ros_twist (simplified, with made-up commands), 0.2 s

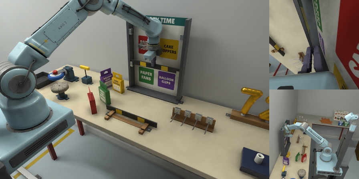R 651 -254 206, 10 -1 -99, 99 0 10, 6. Camera -190 -647 598, 73 45 -52, 52 -86 -3

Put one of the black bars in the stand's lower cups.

twist: {linear: {x: 0.000, y: -0.002, z: -0.022}, angular: {x: 0.00, y: 0.00, z: 0.00}}
gripper: {position: 0.003}
